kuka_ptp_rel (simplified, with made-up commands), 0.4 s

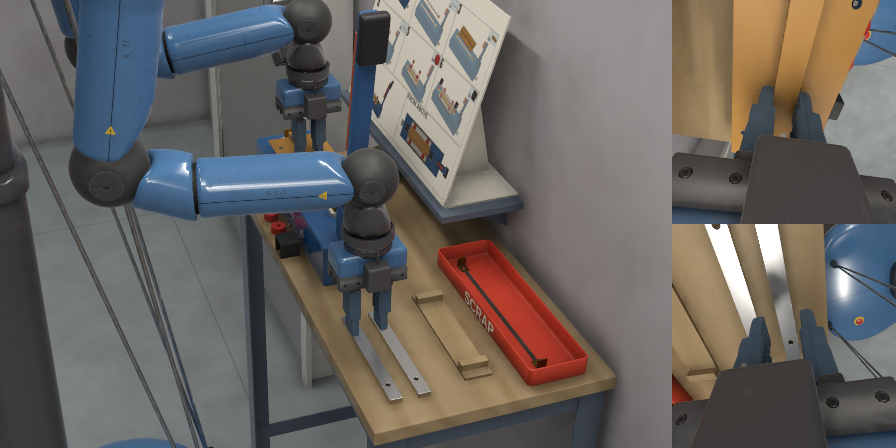R joints 24 -18 109 0 -91 76, 302 -315 55, 0 0 -100, -99 17 0, 30. L joints -24 2 100 0 -102 -75, 413 64 109, 0 0 -100, -99 16 0, 20. Torso joints 819. Base. Camera -326 -1362 974, 41 74 -53, 88 -48 0

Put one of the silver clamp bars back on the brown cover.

R: PTP_REL {A1 0.09, A2 0.26, A3 -3.21, A4 0.00, A5 2.97, A6 -0.08}
L: PTP_REL {A1 0.02, A2 -0.18, A3 -0.88, A4 0.00, A5 1.10, A6 -0.51}
L: GRIP(9.3)
